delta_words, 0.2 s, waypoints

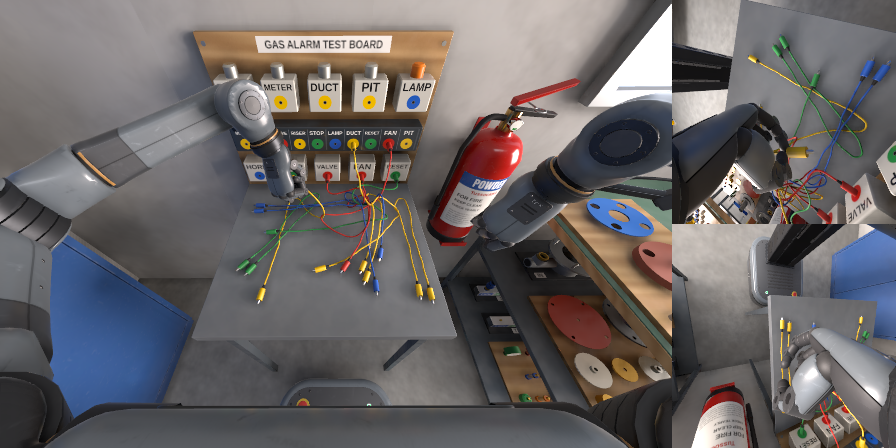R 308 326 279, 29 72 63, -63 64 -44, 7, tips 17 30 107, 25 63 109, 6 44 75, -13 40 67. L -83 365 432, 52 67 53, 12 -67 73, 0, tips 16 -36 107, 24 -51 109, 6 -45 63, -14 -42 57. Base. Head 0 50. Camera 1281, 0 76 65, 100 0 0

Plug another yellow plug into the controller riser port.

R right 0 open 1t500499500i500500500m500500499r500500500 L up 9 away 31 tipaway 9 cw 13 tipleft 2 open 1t502493497i499507495m500500500r500501501 B500500500
